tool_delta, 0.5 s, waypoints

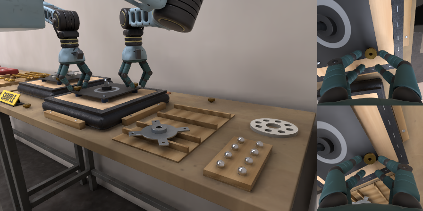R -87 167 812, 0 100 1, 92 0 40, 34, tips 19 -26 131, 19 25 131, -19 19 129, -19 -19 129. L -307 167 815, 0 100 0, -78 0 -63, 36, tips 19 26 131, 19 -26 131, -19 -19 129, -19 19 129. Base. Camera 255, -1 30 95, 100 3 0

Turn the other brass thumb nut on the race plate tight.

R512518500502499362499t500502500i500500500m500505502r500495502 L511517501501500364497t500498501i500501500m500495502r500505502 B500500500
